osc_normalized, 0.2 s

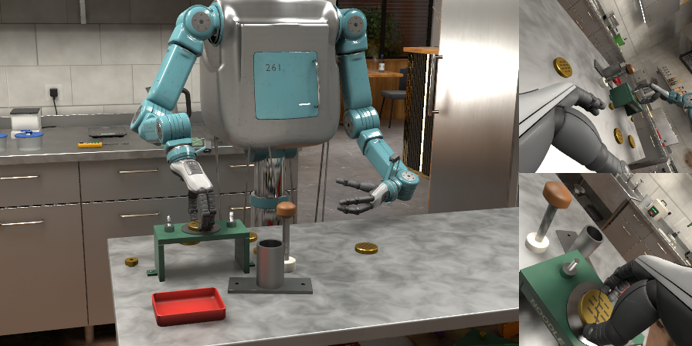R 482 -378 114, 0 0 -100, 99 12 0, 47, tips 15 15 124, 21 77 125, 4 76 125. L 326 69 97, -37 -92 13, -87 39 31, 96, tips 15 12 123, 21 -106 124, 4 -106 125. Base. Camera 1802 -787 556, -90 37 -23, 38 92 1

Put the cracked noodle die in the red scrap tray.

[0.000, 0.001, 0.019, 0.000, 0.000, 0.000, 0.34, 0.000, 0.000, 0.000, 0.000, 0.000, 0.000, 0.000, 0.000, 0.000, 0.000, 0.000, 0.000, 0.000, 0.000, 0.000, -1.00, 0.000, 0.000, 0.000, 0.000, 0.000, 0.000, 0.000, 0.000, 0.000, 0.000, 0.000, 0.000]
